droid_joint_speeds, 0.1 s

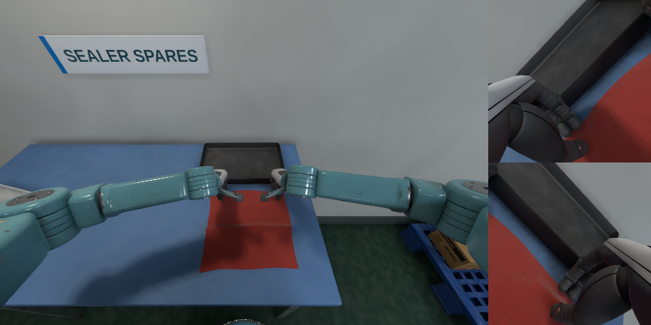R joints 72 34 -91 103 28 -68 77, 522 -109 815, 0 0 -100, 100 9 0, 17, tips 15 31 124, 21 63 125, 4 63 125. L joints 66 27 -84 101 25 -75 76, 519 75 815, 0 -1 -100, -100 5 0, 14, tips 15 -33 124, 21 -62 125, 4 -63 125. Torso joints 290. Base. Head 0 46. Camera 155 0 1346, 70 0 -72, 0 -100 0

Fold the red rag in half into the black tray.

[0.04, 0.04, 0.02, 0.07, 0.04, -0.04, -0.02, 0.72, 0.002, -0.071, -0.002, -0.002, 0.075, -0.006, 0.002, 0.072, -0.004, 0.03, 0.01, 0.02, 0.07, 0.03, -0.06, 0.00, 0.73, 0.000, 0.060, 0.000, -0.011, -0.069, 0.004, 0.000, -0.052, -0.008, 0.000, 0.000, 0.000, 0.00, 0.00, 0.00]
